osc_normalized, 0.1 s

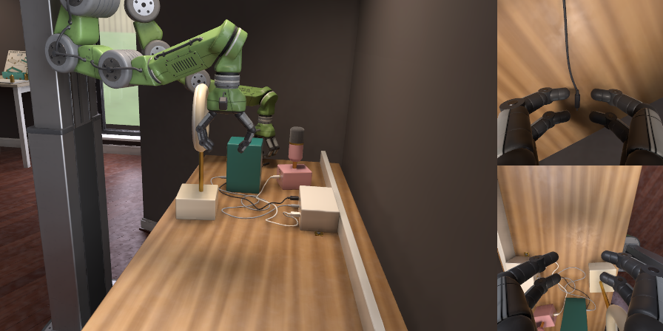R 456 -314 1030, 0 0 -100, -100 -6 0, 60, tips 19 -38 138, 18 38 139, -18 38 139, -18 -39 139. L 524 408 803, -1 0 -100, -79 61 1, 27, tips 18 21 130, 18 -22 130, -18 -21 130, -18 21 130. Base. Camera 582 -1272 1292, -7 95 -30, 100 8 4

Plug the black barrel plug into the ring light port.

[0.000, 0.000, 0.000, 0.000, 0.000, 0.000, 0.05, 0.000, 0.000, 0.000, 0.000, 0.000, 0.000, 0.000, 0.000, 0.000, 0.000, 0.000, 0.000, 0.004, -0.001, -0.003, 0.000, 0.000, 0.000, 0.57, 0.000, 0.000, 0.000, 0.000, 0.000, 0.000, 0.000, 0.000, 0.000, 0.000, 0.000, 0.000, 0.000, 0.000, 0.000]
